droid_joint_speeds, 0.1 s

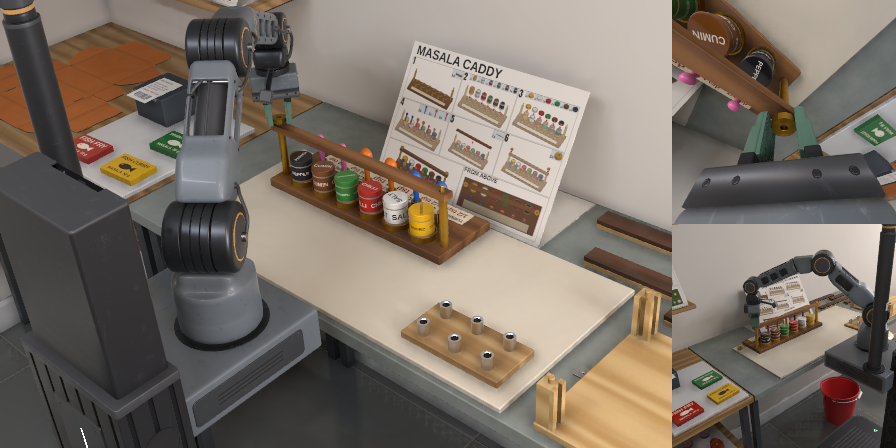R joints -36 41 74 0 66 166, 505 328 169, 0 0 -100, -77 64 0, 27. Torso joints 504. Base. Camera -656 -1101 1096, 56 62 -55, 70 -71 -9

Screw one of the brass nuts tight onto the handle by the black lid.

[0.00, 0.00, 0.00, 0.00, 0.00, 0.00, 0.55, 0.000, 0.000, 0.000, 0.00]
